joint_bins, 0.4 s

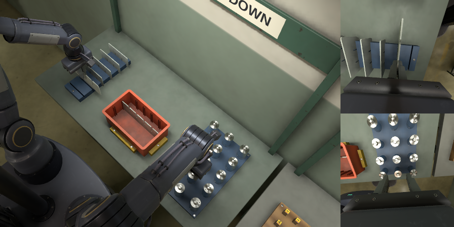R joints 9 5 6 108 -22 67 6, 378 -293 181, 0 0 -100, 0 -100 0, 50. L joints 17 19 6 109 -28 51 -84, 407 313 83, 0 0 -100, -100 0 0, 2. Torso joints 510. Base. Camera 79 -458 1138, 37 32 -87, 69 -72 3

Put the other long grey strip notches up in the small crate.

128 128 128 128 128 128 128 116 100 110 144 120 137 167 155 0 128 128 128 128
